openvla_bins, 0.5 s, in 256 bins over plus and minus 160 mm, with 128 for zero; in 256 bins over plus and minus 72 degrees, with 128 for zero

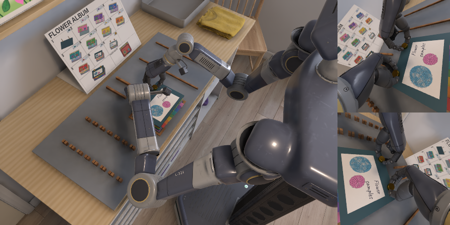R -61 -117 1109, -8 56 83, -97 14 -19, 17, tips 14 30 125, 25 61 126, 6 61 125, -10 41 57, -22 41 52. L -120 -38 1054, -7 56 83, 20 82 -54, 17, tips 15 -31 124, 24 -64 125, 6 -63 125, -9 -40 58, -21 -40 52. Base. Camera 941, 7 -56 -83

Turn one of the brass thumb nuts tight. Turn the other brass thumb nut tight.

128 128 129 125 153 165 5 128 128 128 128 128 128 128 128 128 128 129 128 128 129 127 128 129 128 125 154 165 6 128 128 128 128 128 128 128 128 128 128 126 127 128 127 127 128 128 128
